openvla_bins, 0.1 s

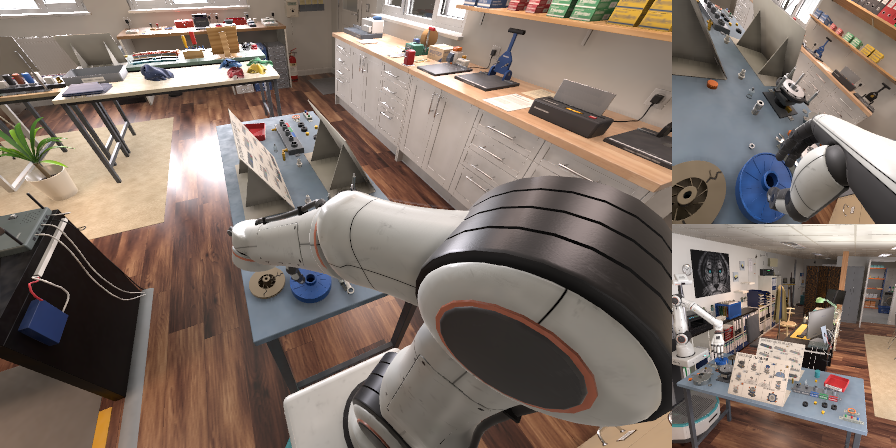R -75 130 738, 1 70 72, 61 -57 55, 47, tips 21 32 176, 34 100 178, 9 101 178, -14 57 94, -30 55 84. Base. Head -22 45. Camera 689, 0 -71 -70

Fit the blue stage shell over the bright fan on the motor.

128 128 128 128 128 128 88 128 128 128 128 128 128 128 128 128 128 128 128 128 128 128 128 128 128 128 128
